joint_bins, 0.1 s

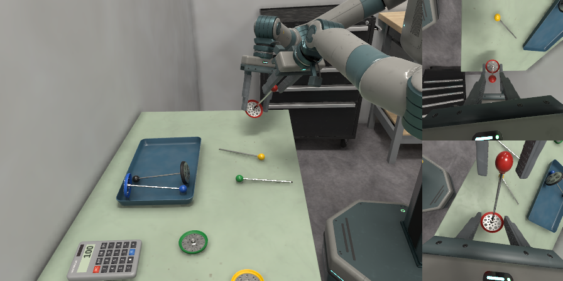R joints 57 6 -60 96 -126 96 -44, 594 111 100, 13 30 -95, 88 40 25, 66. L joints 65 65 -70 137 -117 55 -168, 532 181 200, 46 -52 -72, 84 52 16, 42. Torso joints 777. Camera 508 1147 609, 20 -83 -52, -98 -19 -7

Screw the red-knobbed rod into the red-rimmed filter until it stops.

128 128 128 128 128 128 128 112 127 127 130 129 126 130 144 83 128
